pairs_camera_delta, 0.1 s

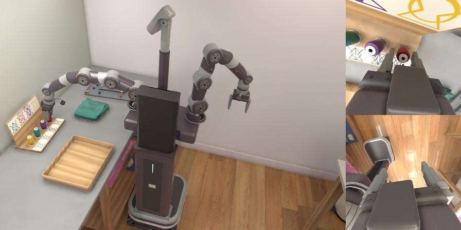R 401 -41 1743, -7 77 63, 97 20 -14, 94. L -834 5 1888, -27 74 62, 7 -63 78, 48. Base. Camera 1316, 7 -77 -63

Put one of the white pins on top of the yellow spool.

R: position x=+0 y=+0 z=+0 rotation rx=-0.1 ry=+0.0 rz=+0.0 | L: position x=+7 y=-29 z=-10 rotation rx=-0.1 ry=+0.5 rz=+0.9 | base forward=+0 left=+0 turn_left=+0.0
